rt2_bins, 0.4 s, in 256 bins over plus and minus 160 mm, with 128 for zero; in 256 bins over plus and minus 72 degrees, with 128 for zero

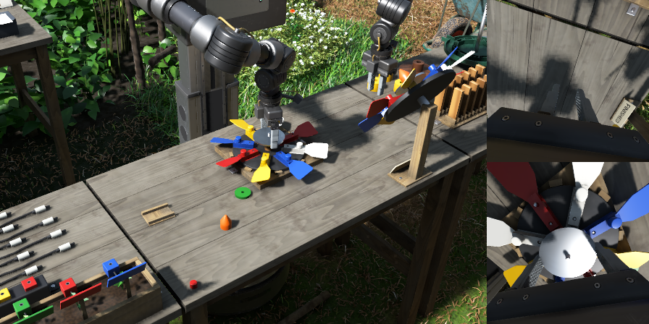R 339 -2 81, 0 0 -100, 97 -23 0, 94. L 350 401 145, 0 0 -100, 99 15 0, 32. Base. Camera 1664 -814 1119, -71 38 -59, 48 88 0

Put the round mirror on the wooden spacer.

0 128 128 126 128 128 128 59 128 128 128 128 128 128 181 128 128 128
